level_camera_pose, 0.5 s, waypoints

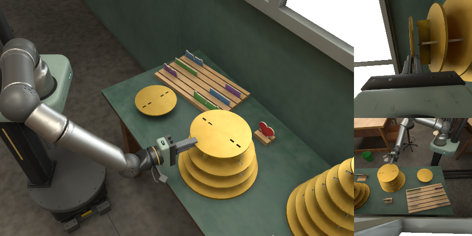R 57 867 641, 91 0 41, 0 100 0, 6. Base. Camera 1054, 0 76 65, 100 0 0
R514717410591500541500600500006 B500500500

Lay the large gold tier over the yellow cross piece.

R516719409592499538501600501000
